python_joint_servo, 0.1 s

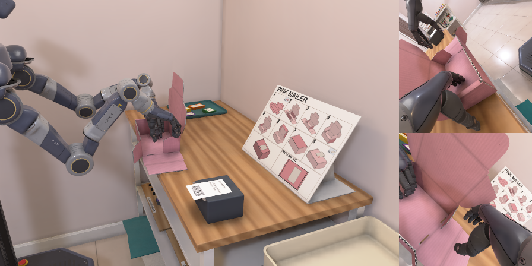R joints -14 43 13 96 -5 -97 -8, 576 -149 953, 7 1 -100, 99 12 7, 62, tips 15 8 125, 21 86 126, 4 86 125, -12 86 122, -27 86 110. L joints 15 58 -31 56 60 -95 -77, 588 118 868, 10 4 -99, 5 100 5, 96, tips 15 12 123, 21 -106 124, 4 -106 124, -12 -107 121, -27 -103 103. Torso joints 531. Base. Camera 300 -1234 1419, 33 86 -38, 93 -36 0
right.servo_j([-0.250, 0.745, 0.228, 1.680, -0.089, -1.689, -0.143])
right.gripper.move(0.062)
right.move_thumb(0.015, 0.008, 0.125)
right.move_index(0.021, 0.086, 0.126)
right.move_middle(0.004, 0.086, 0.125)
right.move_ring(-0.012, 0.086, 0.122)
right.move_little(-0.027, 0.086, 0.110)
left.servo_j([0.265, 1.005, -0.538, 0.970, 1.052, -1.666, -1.347])
left.gripper.move(0.096)
left.move_thumb(0.015, 0.012, 0.123)
left.move_index(0.021, -0.106, 0.124)
left.move_middle(0.004, -0.106, 0.124)
left.move_ring(-0.012, -0.107, 0.121)
left.move_little(-0.027, -0.103, 0.103)
torso.move(0.531)
base.move(0.000, 0.000, 0.000)

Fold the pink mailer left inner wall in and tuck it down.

right.servo_j([-0.248, 0.749, 0.228, 1.669, -0.089, -1.685, -0.143])
right.gripper.move(0.063)
right.move_index(0.021, 0.086, 0.125)
right.move_little(-0.028, 0.089, 0.109)
left.servo_j([0.259, 0.995, -0.548, 0.954, 1.036, -1.652, -1.356])
left.move_middle(0.004, -0.106, 0.125)
left.move_little(-0.028, -0.104, 0.103)
